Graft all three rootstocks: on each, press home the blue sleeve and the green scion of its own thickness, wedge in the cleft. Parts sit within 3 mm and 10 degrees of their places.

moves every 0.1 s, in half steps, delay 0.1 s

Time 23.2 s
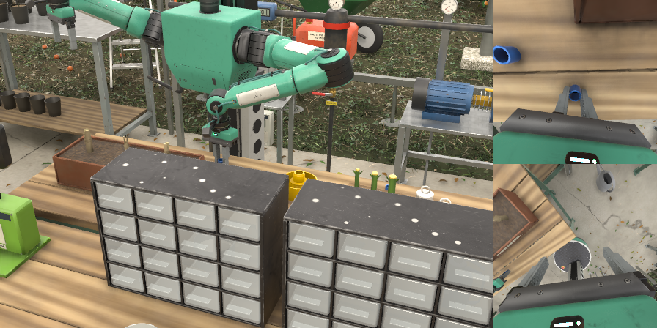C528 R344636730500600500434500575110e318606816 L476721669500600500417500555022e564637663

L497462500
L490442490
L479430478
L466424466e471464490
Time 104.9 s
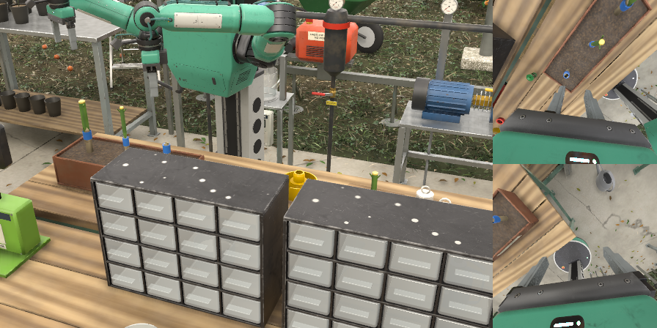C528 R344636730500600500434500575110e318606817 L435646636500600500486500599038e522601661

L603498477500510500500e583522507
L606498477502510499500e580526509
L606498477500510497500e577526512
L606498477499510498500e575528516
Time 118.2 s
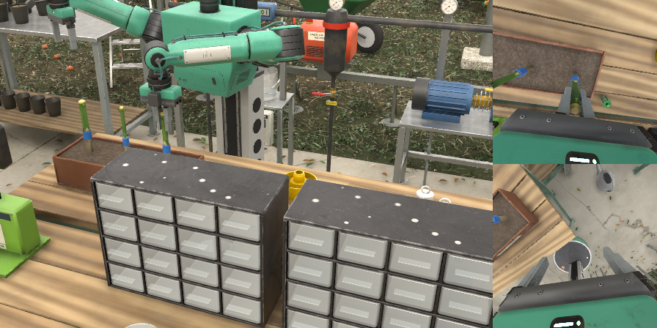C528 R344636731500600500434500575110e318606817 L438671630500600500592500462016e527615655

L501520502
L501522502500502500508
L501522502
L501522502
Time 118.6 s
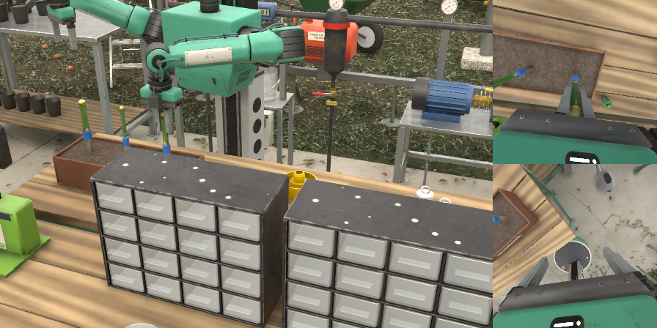C528 R344636731500600500434500575110e318606816 L438673630500600500592500461016e528616655

L501520502
L501518502e493502498
L501518502e493502498
L501518502e493504498
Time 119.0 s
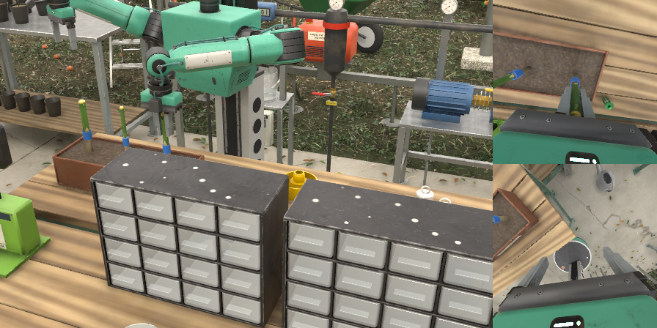C528 R344636731500600500434500575110e318606816 L438676630500600500592500461016e528617655

L501520502
L501520502
L500518503
L501520504
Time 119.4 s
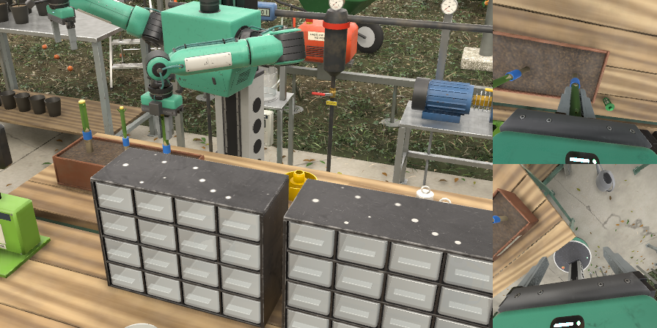C528 R344636731500600500434500575110e318606816 L438678630500600500592500461016e528617655

L501522504
L500520503
L501522502
L501526502
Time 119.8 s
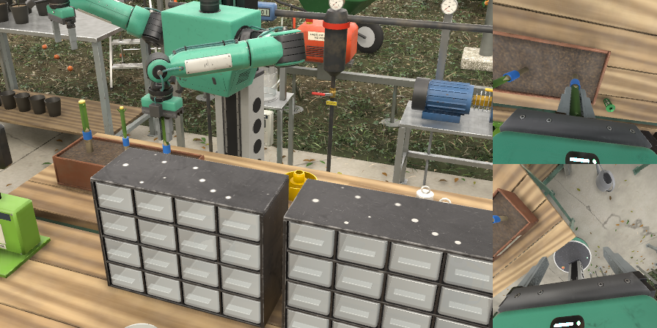C528 R344636731500600500434500575110e318606816 L438679630499600500592500461016e528618654

L501532502
L501536502
L501540502
L500502497500500500500
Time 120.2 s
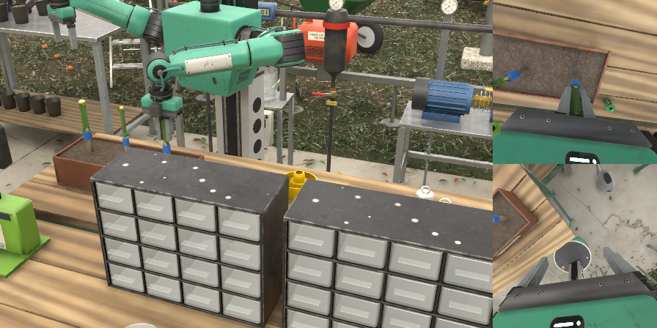C528 R344636731500600500434500575110e318606816 L438679630499600499592500461016e527619654

L500502500
hold
hold
hold
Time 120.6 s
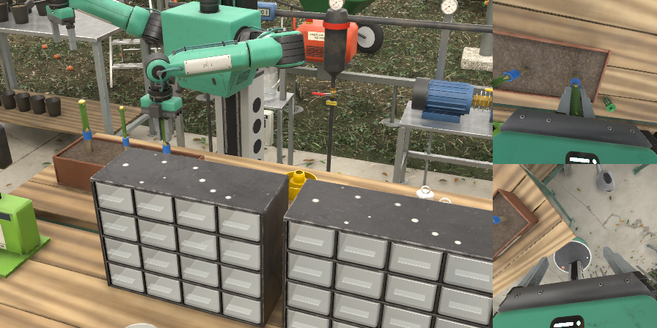C528 R344636730500600500434500575110e318606816 L438679629500600500592500461016e528619654

hold
L502496506502500499500
L502492506
L502492506
hold
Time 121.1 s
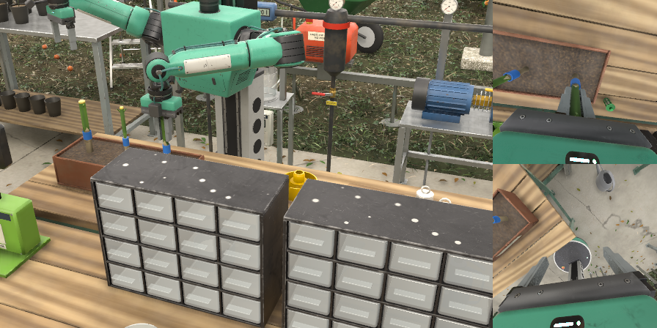C528 R344636730500600500434500575110e318606817 L438679629500600500592500461016e528618654

hold
hold
L501502504
L501506504
L501510504
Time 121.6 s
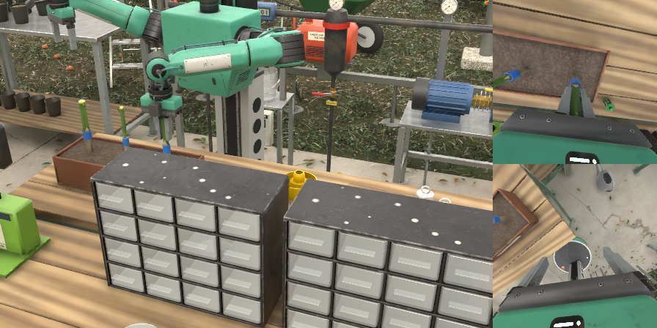C528 R344636730500600500434500575110e318606817 L438679629500600499592500461016e528618654

L501512504
L503516503
L503520503
L501524504
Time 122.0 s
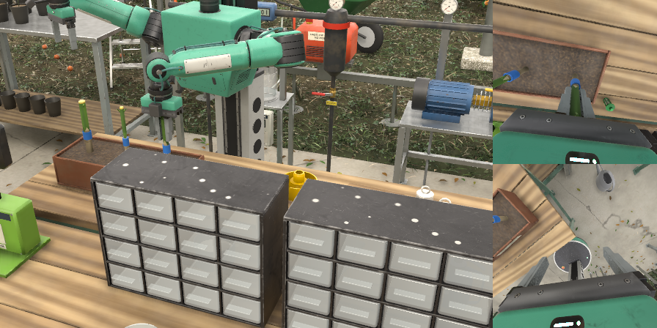C528 R344636731500600500434500575110e318606817 L438679629500600499592500461016e528619654

L501528504
L501534504
L501538504
L501542504
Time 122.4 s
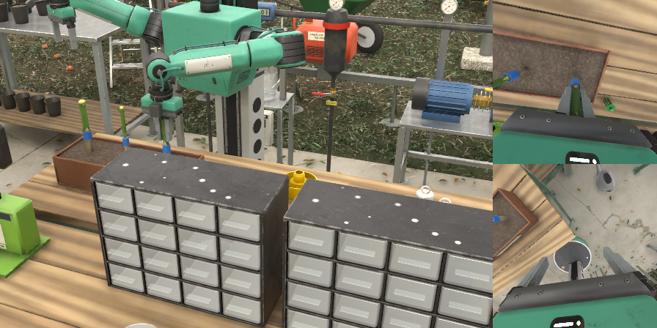C528 R344636731500600500434500575110e318606816 L438679630499600499592500461016e528619654

L500500497500500500500
L501500502502500499500
hold
hold
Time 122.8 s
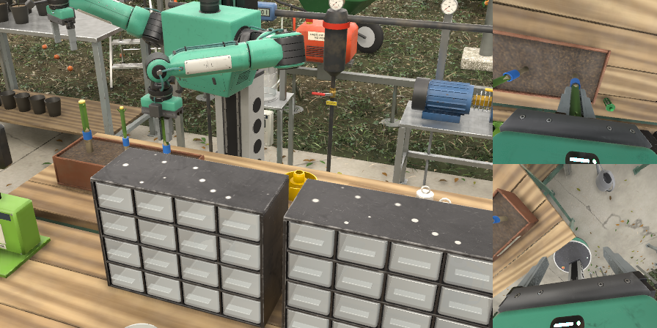C528 R344636730500600500434500575110e318606816 L438679629500600500592500461016e528620654

hold
hold
L501496504
L502492506
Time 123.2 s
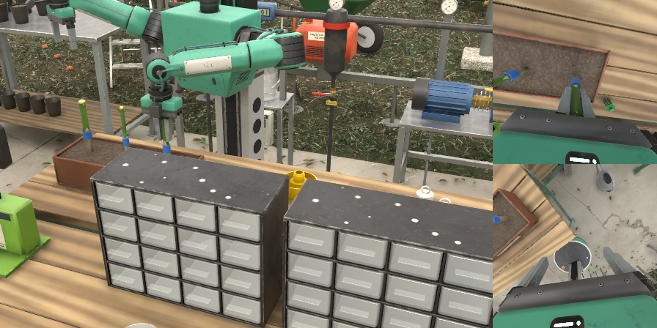C528 R344636730500600500434500575110e318606817 L438679629500600499592500461016e528620654

hold
hold
hold
L501496504
hold
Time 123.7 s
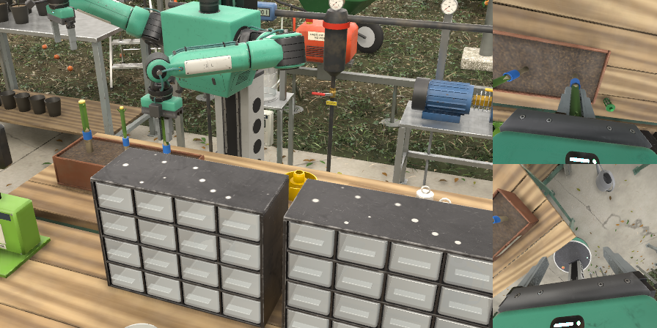C528 R344636730500600500434500575110e318606817 L438679629500600500592500461016e528620654

hold
hold
L501498502500500500500
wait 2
R501500502
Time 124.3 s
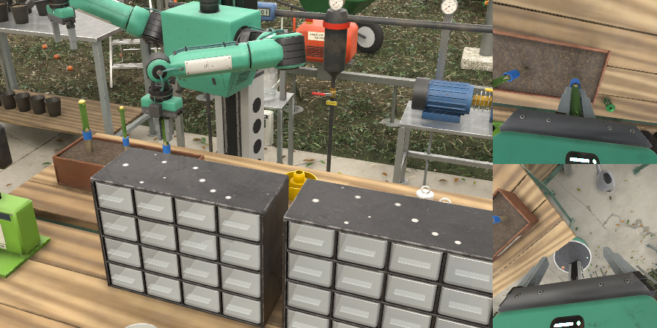C528 R344636731500600500434500575110e318606817 L438679629499600500592500461016e528620654

L501498502500500500522
hold
hold
hold
